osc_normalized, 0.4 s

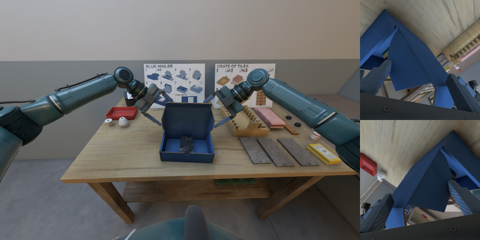R 543 -73 165, -5 69 -72, -55 -62 -56, 94. L 534 109 167, 2 -71 -71, 60 -56 58, 94. Base. Head 6 37. Camera 116 9 455, 79 8 -60, 10 -99 0

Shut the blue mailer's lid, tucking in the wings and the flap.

[-0.006, 0.064, 0.000, 0.000, 0.000, 0.000, -0.71, 0.003, -0.066, 0.001, 0.000, 0.000, 0.000, -0.71, 0.000, 0.000, 0.000, 0.000, 0.000]
